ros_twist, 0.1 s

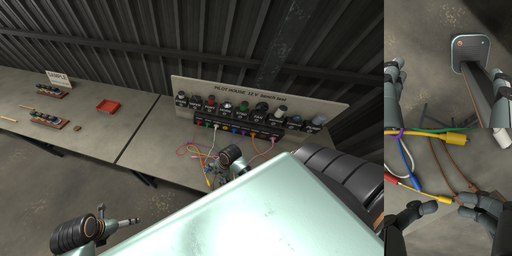R 247 -244 70, -4 14 -99, -96 -26 0, 27, tips 0 -23 129, 12 21 131, -12 21 131. L 231 247 132, 0 -1 -100, -9 -100 1, 126, tips 0 75 145, 12 -74 147, -12 -74 147. Base. Head -26 53. Camera 117 -32 799, 54 -26 -80, -44 -90 0

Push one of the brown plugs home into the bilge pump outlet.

right_twist: {linear: {x: -0.095, y: 0.001, z: 0.005}, angular: {x: 0.00, y: 0.00, z: 0.70}}
right_gripper: {position: 0.026}
right_thumb: {thumb_x: 0.000, thumb_y: 0.000, thumb_z: 0.000}
right_index: {index_x: 0.000, index_y: 0.000, index_z: 0.000}
right_middle: {middle_x: 0.000, middle_y: 0.000, middle_z: 0.000}
left_twist: {linear: {x: 0.000, y: 0.000, z: 0.000}, angular: {x: 0.00, y: 0.00, z: 0.00}}
left_gripper: {position: 0.126}
left_thumb: {thumb_x: 0.000, thumb_y: 0.000, thumb_z: 0.000}
left_index: {index_x: 0.000, index_y: 0.000, index_z: 0.000}
left_middle: {middle_x: 0.000, middle_y: 0.000, middle_z: 0.000}
cmd_vel: {linear: {x: 0.000, y: 0.000}, angular: {z: 0.00}}
head: {pan: 0.00, tilt: 0.00}
